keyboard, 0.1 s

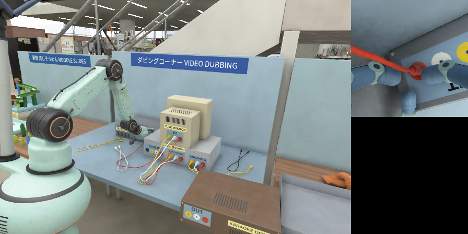R -157 567 1335, 42 62 67, -24 -63 74, 25, tips 0 -20 132, 21 11 132, -16 8 132. Base. Camera 622, 1 29 96, 100 -4 0

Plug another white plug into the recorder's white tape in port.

> a1 r5 s3 k1 e1 j4
